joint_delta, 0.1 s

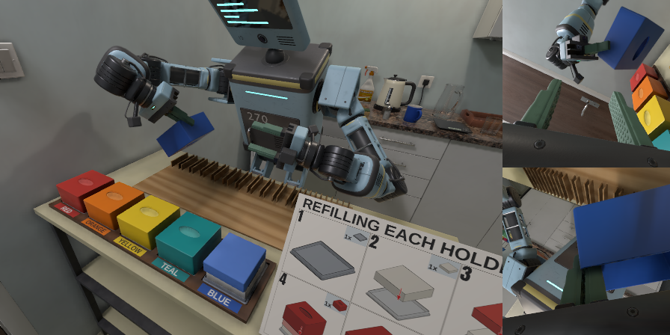R joints 126 27 -94 70 -30 102 33, 478 -96 1107, -64 46 -62, 6 -78 -63, 1. L joints 54 42 -20 116 127 -45 -135, 476 121 1112, 18 -97 15, -15 -18 -97, 58. Torso joints 417. Base. Camera 988 368 1339, -78 -39 -49, -47 88 5

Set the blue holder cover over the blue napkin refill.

R482479540473546467478499 L488430526473549452398500 T499 B500500500
